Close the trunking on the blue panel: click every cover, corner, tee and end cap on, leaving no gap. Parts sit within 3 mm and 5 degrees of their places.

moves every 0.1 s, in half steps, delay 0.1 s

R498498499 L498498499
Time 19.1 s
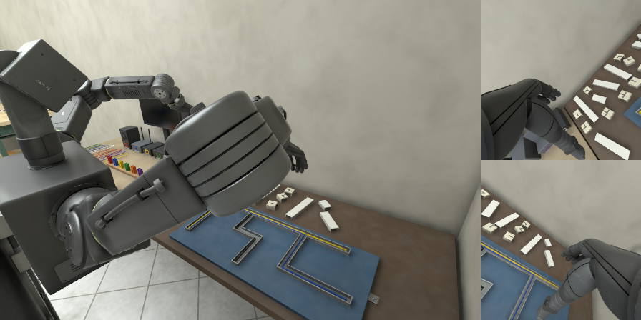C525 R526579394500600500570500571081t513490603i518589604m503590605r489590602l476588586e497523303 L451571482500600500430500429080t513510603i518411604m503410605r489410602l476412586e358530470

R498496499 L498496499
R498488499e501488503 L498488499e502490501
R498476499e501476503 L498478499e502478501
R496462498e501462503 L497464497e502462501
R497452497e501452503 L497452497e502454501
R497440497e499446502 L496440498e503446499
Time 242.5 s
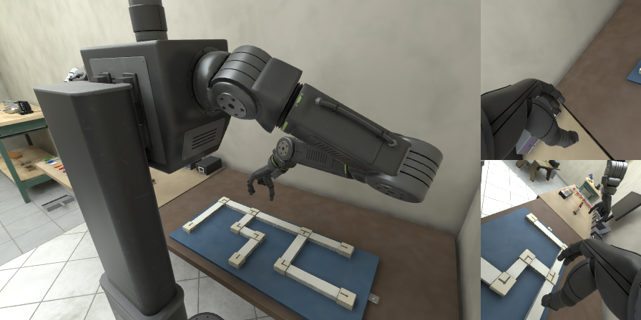C525 R512610419500600500420500559060t513503604i520575605m505576605r491534555l482533550e568552344 L438610494500600500422500437050t513492604i520430605m506430605r492466555l482467550e359523469

hold
hold
hold
hold
hold
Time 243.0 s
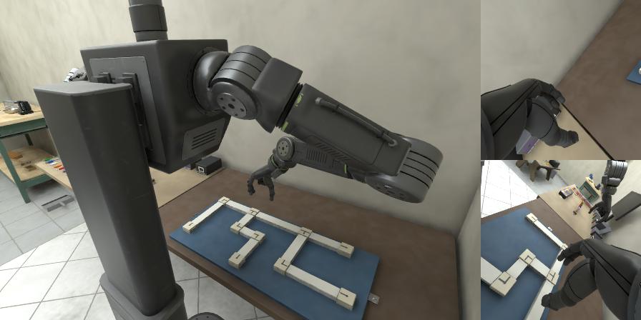C525 R512610419500600500420500559060t513503604i520575605m505576605r491534555l482533550e568552344 L438610494500600500422500437050t513492604i520430605m506430605r492466555l482467550e359523469

done
